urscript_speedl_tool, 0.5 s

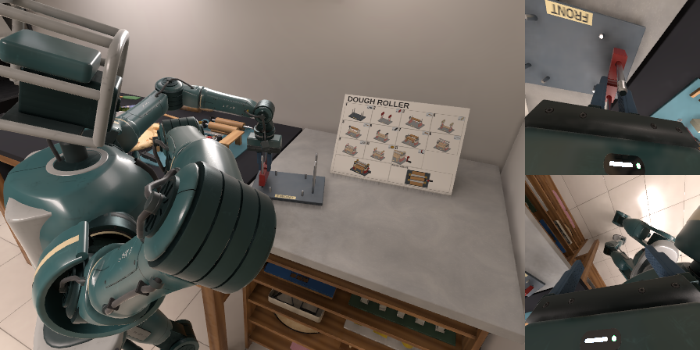R -129 439 487, 0 100 -1, -57 -1 -82, 110. L 8 597 1024, 1 100 5, -98 0 21, 20. Base. Camera 1573, 0 52 85, 100 0 0

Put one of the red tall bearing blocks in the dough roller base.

speedl(in_tool([0.000, 0.000, 0.000, 0.00, 0.00, 0.00]), a=5) # right
rq_move(0) # right
speedl(in_tool([0.001, 0.000, 0.027, 0.00, 0.00, 0.00]), a=5) # left
rq_move(255) # left
set_base([0.000, 0.000, 0.000])
